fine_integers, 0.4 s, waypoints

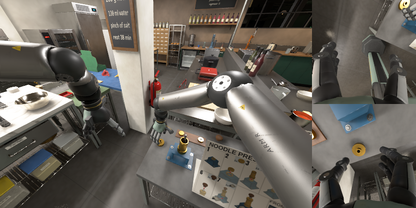R 583 18 121, -2 0 -100, -81 59 1, 79, tips 0 -47 145, 23 46 147, 0 49 147, -23 46 147. L 415 253 344, 0 0 -100, 0 -100 0, 126, tips 0 76 145, 23 -74 147, 0 -74 147, -23 -74 147. Base. Camera 143 10 715, 80 7 -59, 8 -100 0
58345,1775,12094,14129,-27873,-91,7887,0,-4708,14542,2303,4606,14713,0,4949,14727,-2303,4593,14697,41529,25324,34434,31413,15,-25,12610,0,7572,14487,2303,-7406,14654,0,-7406,14654,-2303,-7406,14654,0,0,0

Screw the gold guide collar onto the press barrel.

60877,1403,6856,20082,-24110,-62,10306,0,-6008,14442,2303,5806,14613,0,6049,14627,-2303,5794,14597,41534,25299,34416,31413,13,-22,12610,0,7572,14487,2303,-7406,14654,0,-7406,14654,-2303,-7406,14654,-16,5,4
